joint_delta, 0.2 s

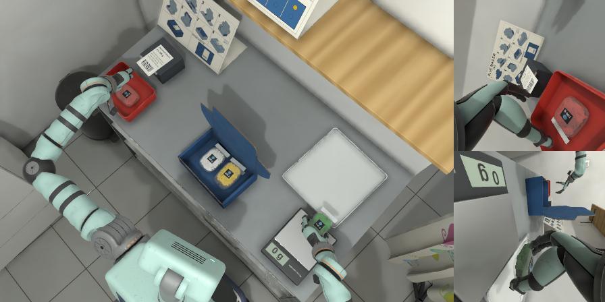R joints 53 73 -37 126 84 -51 -24, 521 -161 83, 64 2 -77, 2 100 4, 58, tips 13 4 104, 19 75 105, 4 74 105. L joints -30 88 47 94 93 -63 8, 436 651 122, 3 38 -93, -100 1 -3, 76, tips 13 5 104, 18 -83 105, 3 -84 105. Torso joints 159. Base. Camera 195 -138 1511, 21 24 -95, 69 -73 -3

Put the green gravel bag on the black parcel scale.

R444521509559448525529485t501521498i499485500m500492499 L500501498499500501501501t500500500i500500500m500500500 B500500500
